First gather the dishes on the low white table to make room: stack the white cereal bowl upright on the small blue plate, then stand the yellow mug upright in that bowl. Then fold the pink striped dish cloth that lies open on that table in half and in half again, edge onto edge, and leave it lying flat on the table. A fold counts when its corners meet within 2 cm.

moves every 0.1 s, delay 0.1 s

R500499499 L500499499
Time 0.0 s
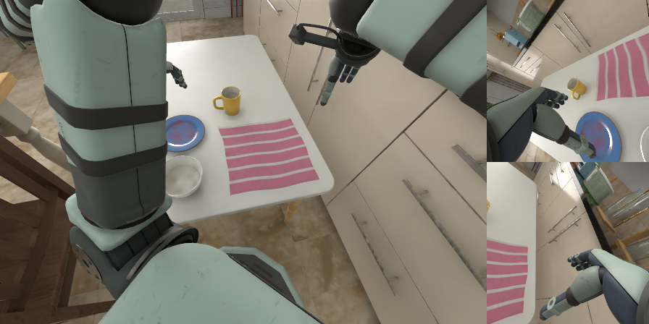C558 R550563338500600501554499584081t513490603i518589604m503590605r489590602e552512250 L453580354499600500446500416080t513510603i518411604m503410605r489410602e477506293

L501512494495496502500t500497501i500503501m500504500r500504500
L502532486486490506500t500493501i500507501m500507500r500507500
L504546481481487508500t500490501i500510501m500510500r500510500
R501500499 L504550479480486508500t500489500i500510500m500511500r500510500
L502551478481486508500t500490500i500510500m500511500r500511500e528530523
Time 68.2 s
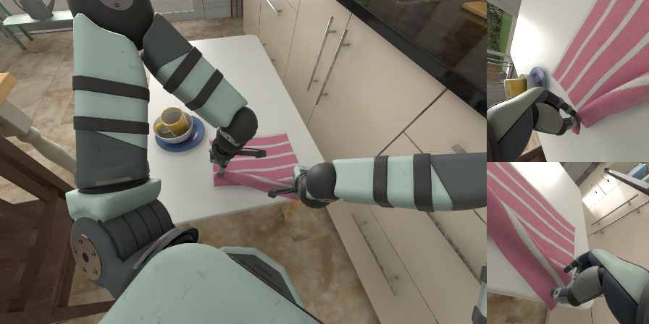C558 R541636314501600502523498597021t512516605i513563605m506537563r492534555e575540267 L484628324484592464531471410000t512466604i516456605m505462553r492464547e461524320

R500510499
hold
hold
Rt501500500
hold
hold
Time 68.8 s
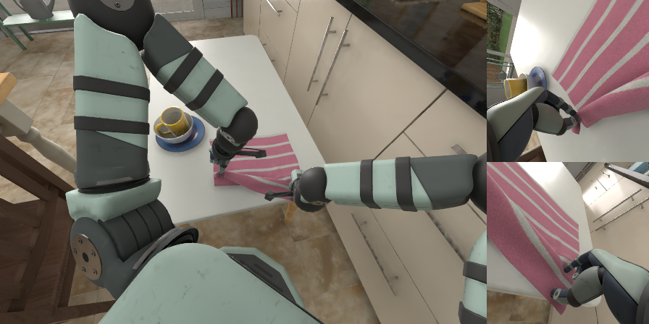C557 R541640314500600502525498597022t512515604i513563605m506537563r492534555e575543269 L484628324484592464531471410000t512466604i516456605m505462553r492464547e461524320

hold
Rt501502501i500498500
Rt501505501i500495500
Rt501509500i500491500
R501504498t501512500i501490500
Rt501506499i500496499
Rt502515496i502488496m500500498r500500498
Rt503523493i503481493m500500497
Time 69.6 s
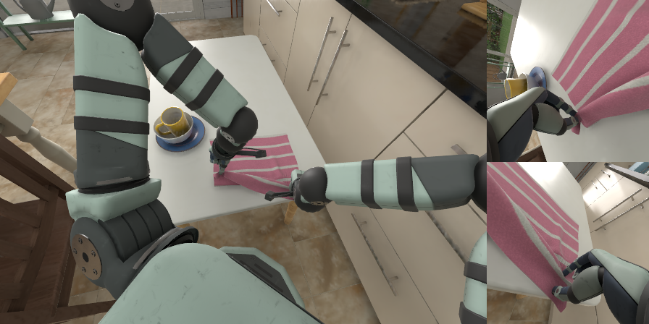C557 R541640314500600501525499597012t512520605i513553605m506537563r492534555e575543269 L484628324484592464531471410000t512466604i516456605m505462553r492464547e461524320

Rt502523493i503481493r500500497
Rt501514495i501489495m500500497
Rt501514495i501488494r500500498
Rt502515494i503487494m500500497r500500498
R500501499r500500498
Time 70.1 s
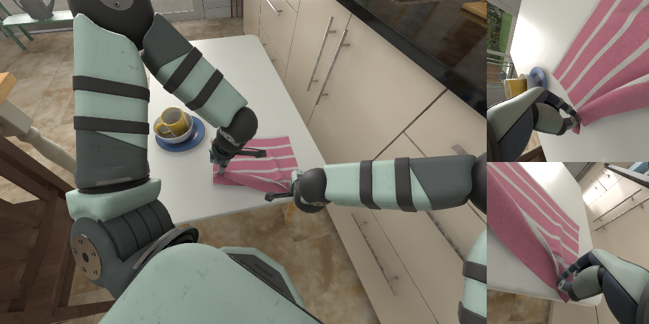C558 R541640314500600502525498597000t513532602i515544603m506537558r492534552e575543269 L484628324484592464531471410000t512466604i516456605m505462553r492464547e461524320

Rt502515494i500486493m500500497r500500498
Rr500500498
Rm500500498r500501498
R500500499m500500498
Rm500501498r500501499
R500499499r500501499
Ri502486493
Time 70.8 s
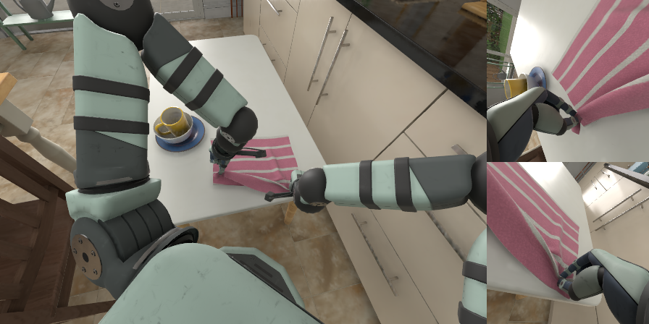C558 R541640314501600502525498597000t512533602i515543603m506537553r492535548e574543269 L484628324484592464531471410000t512466604i516456605m505462553r492464547e461524320

Ri502486494
Rt503514495
hold
Rt503513496i502488495
Rt503511496i502490496
Rt502507498i501495498m500500502r500500501
Rt502498500i499505500m500500504r500499504
Rt501492501i498512501m500500505r500500506
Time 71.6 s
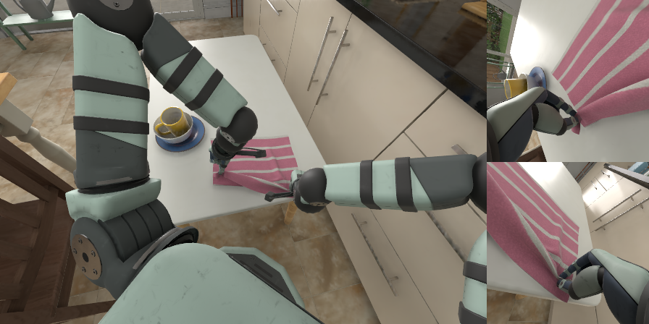C558 R541640314501600502525498597000t512532603i515543604m506538553r492536547e574543269 L484628324484592464531471410000t512466604i516456605m505462553r492464547e461524320

Rt501490502i498513502m500499506r500499505
Rt501490502i499509502r500499504
R502498500t500492501i499504501m500499503r500499503
R511487505500495500500t500493501
R520476512501489500500t500497500m500500502
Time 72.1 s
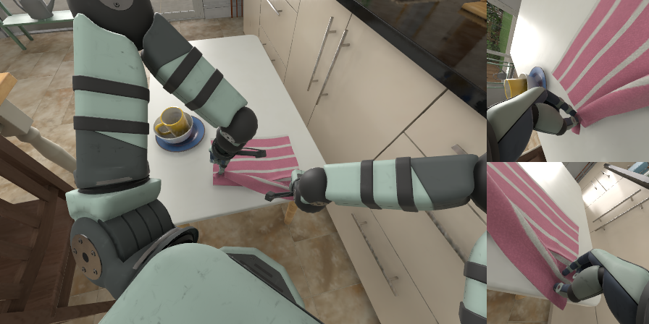C558 R541639314501600502525498597011t513523605i513556606m506537561r492534555e575543268 L484628324484592464531471410000t512466604i516456605m505462553r492464547e461524320

R523477522501486500500t500501500i500499500
R521484533501484500500t500503500
R515492541502483500500
R508498545502484501500
R496503545502488500500
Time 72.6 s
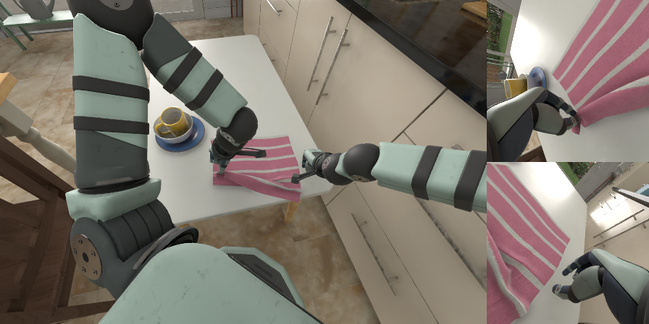C558 R552630329500600504499496600011t513522605i513555606m506536563r492534556e588540260 L484628324484592464531471410000t512466604i516456605m505462553r492464547e461524320

R483505542501492500500
R474508537501495500500
R472511531501497500500e471524522
R480517519e479524516
R489520511e487522510 L502500498
